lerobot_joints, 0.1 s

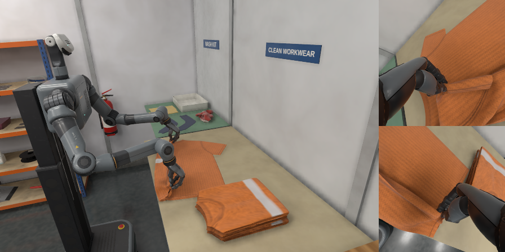R joints 12 36 -19 92 33 -79 24, 527 -314 68, -40 3 -92, 91 -4 -40, 0, tips 7 44 121, 23 43 122, 6 58 129, -13 48 121. L joints 22 14 -23 84 12 -76 24, 601 156 85, -23 2 -97, -97 7 23, 0, tips 15 -40 124, 24 -53 125, 6 -52 125, -13 -48 121. Torso joints 780. Base. Camera 444 -1310 791, 17 91 -38, 98 -21 -6
{"right_j1.pos": 12.2, "right_j2.pos": 35.6, "right_j3.pos": -19.4, "right_j4.pos": 92.4, "right_j5.pos": 32.9, "right_j6.pos": -79.5, "right_j7.pos": 24.3, "right_grip.pos": 0, "right_thumb_x.pos": 6.5, "right_thumb_y.pos": 43.8, "right_thumb_z.pos": 121.3, "right_index_x.pos": 23.1, "right_index_y.pos": 43.1, "right_index_z.pos": 122.2, "right_middle_x.pos": 5.6, "right_middle_y.pos": 58.2, "right_middle_z.pos": 128.8, "right_ring_x.pos": -12.6, "right_ring_y.pos": 47.8, "right_ring_z.pos": 120.6, "left_j1.pos": 22.0, "left_j2.pos": 13.9, "left_j3.pos": -23.4, "left_j4.pos": 83.6, "left_j5.pos": 12.1, "left_j6.pos": -75.8, "left_j7.pos": 24.4, "left_grip.pos": 0, "left_thumb_x.pos": 14.8, "left_thumb_y.pos": -39.7, "left_thumb_z.pos": 124.1, "left_index_x.pos": 24.0, "left_index_y.pos": -52.7, "left_index_z.pos": 125.3, "left_middle_x.pos": 5.6, "left_middle_y.pos": -52.2, "left_middle_z.pos": 124.8, "left_ring_x.pos": -12.6, "left_ring_y.pos": -48.0, "left_ring_z.pos": 121.4, "t1.pos": 780.5, "forward.pos": 0.0, "left.pos": 0.0, "turn_left.pos": 0.0}

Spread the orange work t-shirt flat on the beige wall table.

{"right_j1.pos": 13.8, "right_j2.pos": 35.0, "right_j3.pos": -20.2, "right_j4.pos": 89.6, "right_j5.pos": 33.6, "right_j6.pos": -80.7, "right_j7.pos": 24.2, "right_grip.pos": 0, "right_thumb_x.pos": 22.6, "right_thumb_y.pos": 77.8, "right_thumb_z.pos": 101.5, "right_index_x.pos": 21.9, "right_index_y.pos": 25.0, "right_index_z.pos": 111.4, "right_middle_x.pos": 5.6, "right_middle_y.pos": 35.2, "right_middle_z.pos": 117.0, "right_ring_x.pos": -12.1, "right_ring_y.pos": 47.7, "right_ring_z.pos": 120.6, "left_j1.pos": 24.3, "left_j2.pos": 13.3, "left_j3.pos": -23.5, "left_j4.pos": 79.1, "left_j5.pos": 13.7, "left_j6.pos": -74.6, "left_j7.pos": 23.4, "left_grip.pos": 0, "left_thumb_x.pos": 23.3, "left_thumb_y.pos": -80.8, "left_thumb_z.pos": 100.6, "left_index_x.pos": 22.0, "left_index_y.pos": -27.6, "left_index_z.pos": 113.2, "left_middle_x.pos": 5.6, "left_middle_y.pos": -38.9, "left_middle_z.pos": 117.9, "left_ring_x.pos": -12.2, "left_ring_y.pos": -48.0, "left_ring_z.pos": 121.3, "t1.pos": 780.5, "forward.pos": 0.0, "left.pos": 0.0, "turn_left.pos": 0.0}
